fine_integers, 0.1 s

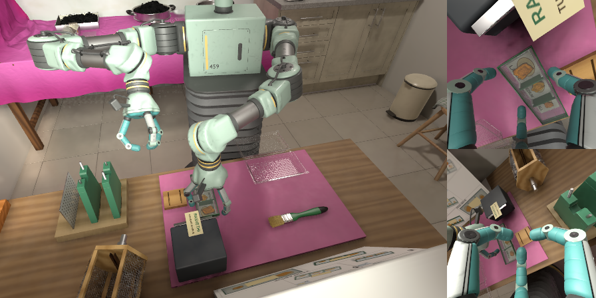R 498 -263 199, 67 7 -74, -62 -51 -60, 31, tips 0 -23 133, 20 12 133, -20 12 132. L 561 -98 42, 1 1 -100, 9 -100 -1, 96, tips 0 57 146, 48 -28 146, -48 -27 146. Base. Camera 1051 -126 688, -73 9 -67, 12 99 1
49844,-26256,19914,-22782,12595,-8190,3069,0,-2327,13287,2038,1164,13257,-2011,1175,13238,56074,-9811,4172,-31243,-1400,-140,9605,0,5747,14648,4784,-2801,14620,-4798,-2723,14621,0,0,0

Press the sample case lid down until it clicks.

49856,-26238,19914,-22783,12596,-8187,3095,0,-2320,13287,2082,1181,13275,-2016,1188,13231,56077,-9813,4729,-31244,-1402,-140,9563,0,5563,14647,4816,-2840,14608,-4853,-2760,14600,1,8,1
